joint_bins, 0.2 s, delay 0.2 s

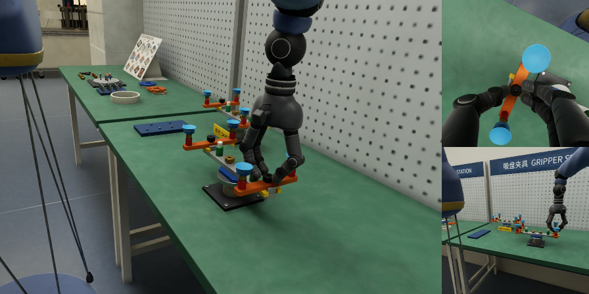R joints 93 77 -111 115 -74 -7 16, 570 -543 131, 0 -1 -100, -37 93 -1, 20, tips 0 -22 176, 15 21 177, -15 22 177. Torso joints 838. Base. Camera 152 -1046 446, 46 80 -38, 88 -48 6

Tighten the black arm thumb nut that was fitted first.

127 128 128 128 128 128 114 43 128 128 128 128 128 128 128 128 128 128 128 128 128
